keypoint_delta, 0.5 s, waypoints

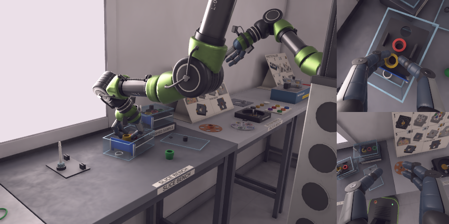R 245 147 1265, -46 74 50, 74 0 68, 43, tips 0 -31 146, 12 29 147, -12 29 147. L -135 408 1063, -7 86 51, 98 16 -14, 20, tips 0 19 145, 12 -13 145, -12 -24 147. Camera 478, 1 28 96, 100 -4 0

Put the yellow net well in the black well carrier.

R500500500503500503497500497t500500499i500500500m500500500 L500508500485498501514503497t500494498i500501500m500512496
